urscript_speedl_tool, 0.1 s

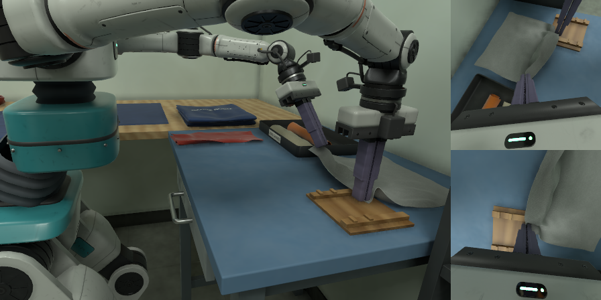R 268 246 513, 1 100 4, 97 -2 26, 2. L 251 210 730, 39 83 -40, -72 0 -70, 2. Base. Camera 1087, 1 31 95, 100 -3 0

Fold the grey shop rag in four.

speedl(in_tool([0.010, -0.007, -0.068, 0.00, 0.00, 0.00]), a=5) # right
rq_move(245) # right
speedl(in_tool([0.011, 0.013, -0.031, 0.00, 0.00, 0.00]), a=5) # left
rq_move(254) # left
set_base([0.000, 0.000, 0.00])
